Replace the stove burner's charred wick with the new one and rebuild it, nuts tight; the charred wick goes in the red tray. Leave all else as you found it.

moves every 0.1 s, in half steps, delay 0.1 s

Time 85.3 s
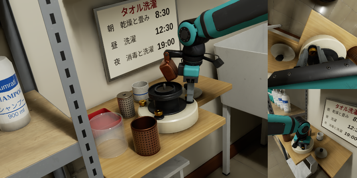C524 R533615471487599505466500406031

R499498498500536500485
R501498502500474500500
R503498500500424500500
R502498503500392500500
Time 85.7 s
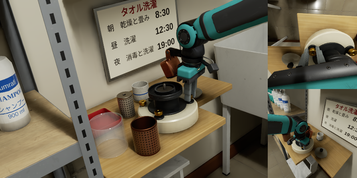C524 R533615470489599509437500422024

R502498503500380500492
R501498504500376500500
R501498504500374500500
R500498504500372500500
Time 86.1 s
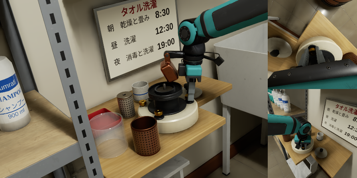C524 R533615471486599500502500400023

R499498504500368500500
R499498502500390500500
R499498502500432500500
R500498500501494501510
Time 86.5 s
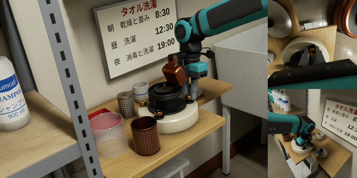C524 R533615471490599490569500428023

R502498499501556502508
R503498495500600500500
R504496493500622500500
R502496494500626500500
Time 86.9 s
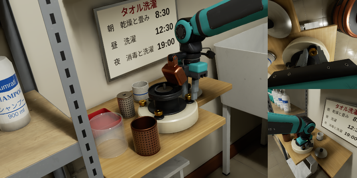C524 R533615471488599492555500417031

R502496494502626501500
R501498496500624500500
R500498496500622502500
R499498496500614502500
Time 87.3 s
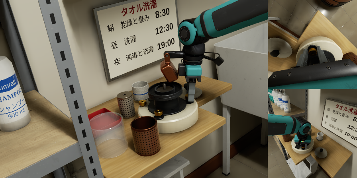C524 R533615471487599502483500401031

R501498496502582499500
hold
hold
hold
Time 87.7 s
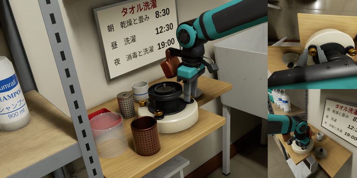C524 R533615470490599509436500423031

hold
hold
R500498500498460501485
R501498502498420501500
R501498502500390500500
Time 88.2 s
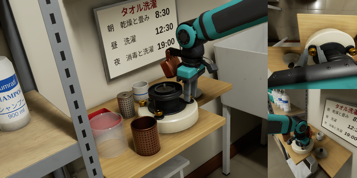C524 R533615470490599509439501421024

R502498503501380502500
R501498504501376502492
R501498504500374502500
R500498504500372500500
